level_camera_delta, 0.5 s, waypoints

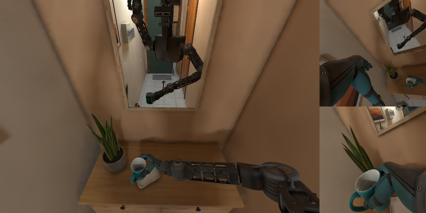R -112 659 340, -84 49 -25, -29 -1 96, 70, tips 15 5 124, 20 90 125, 4 90 125, -13 90 121. L -200 -37 140, 0 100 -1, 46 -1 -89, 96, tips 15 12 123, 21 -106 124, 4 -106 125, -13 -107 122. Base. Camera 913, 0 59 80, 100 0 0

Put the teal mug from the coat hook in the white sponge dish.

R524606566501508499485t503534495i500481499m500489499r501494500 L500500500
